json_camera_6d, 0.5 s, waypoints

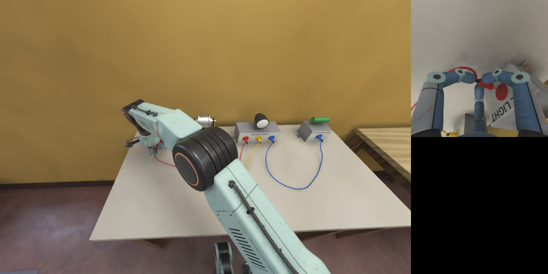R -246 64 691, -1 61 80, -4 -79 61, 14, tips 0 -16 132, 12 6 132, -13 7 133. Base. Head -2 46. Camera 582, 0 -69 -72
{"arm": {"position": [-0.246, 0.064, 0.691], "rotation": [-0.999, 0.031, -0.033, -0.045, -0.795, 0.605], "gripper": 0.014, "thumb": [0.000, -0.016, 0.132], "index": [0.012, 0.006, 0.132], "middle": [-0.013, 0.007, 0.133]}, "base": [0.000, 0.000, 0.000], "head": [-0.041, 0.811]}

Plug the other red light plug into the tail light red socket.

{"arm": {"position": [-0.245, 0.057, 0.699], "rotation": [-0.999, 0.015, -0.029, -0.029, -0.806, 0.592], "gripper": 0.000, "thumb": [0.000, -0.014, 0.131], "index": [0.009, 0.005, 0.130], "middle": [-0.008, 0.005, 0.130]}, "base": [0.000, 0.000, 0.000], "head": [-0.041, 0.809]}
